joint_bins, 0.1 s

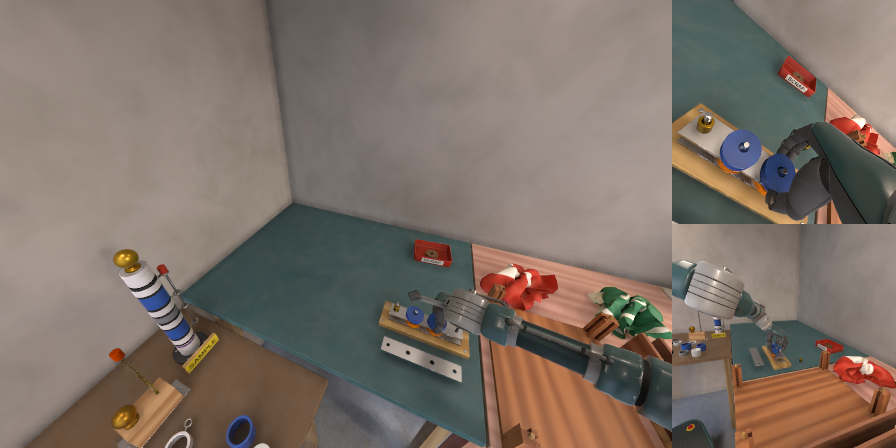R joints 54 68 -78 111 32 -65 82, 515 -310 844, -1 0 -100, 91 -42 -1, 44, tips 15 15 124, 24 75 126, 6 75 125, -10 43 55, -22 42 50. Torso joints 713. Base. Camera 141 -7 1453, 82 -1 -57, -2 -100 0

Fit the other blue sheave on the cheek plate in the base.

128 128 128 128 128 128 128 117 128 126 128 128 130 128 128 130 128 128 128 128 128 128 128 128 128 128 128
